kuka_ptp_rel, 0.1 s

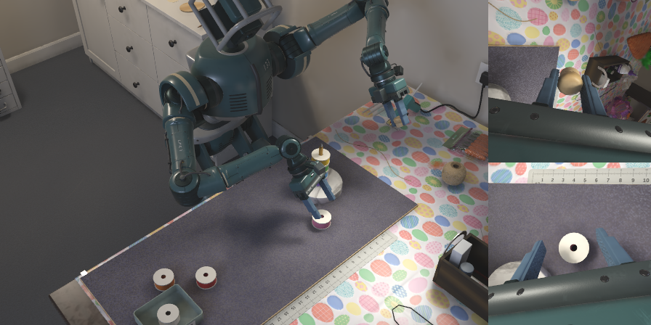R joints 75 35 -74 111 -129 81 56, 531 -79 87, 57 17 -80, 29 -96 0, 76. L joints 140 47 -125 109 -89 62 148, 534 220 241, 61 -2 -79, 79 -2 61, 32. Torso joints 244. Base. Camera 1290 -956 1306, -58 45 -67, 64 77 -3

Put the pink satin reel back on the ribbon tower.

R: PTP_REL {A1 -0.09, A2 0.09, A3 -0.47, A4 -0.03, A5 -0.25, A6 -0.45, A7 0.19}
L: GRIP(21.2)
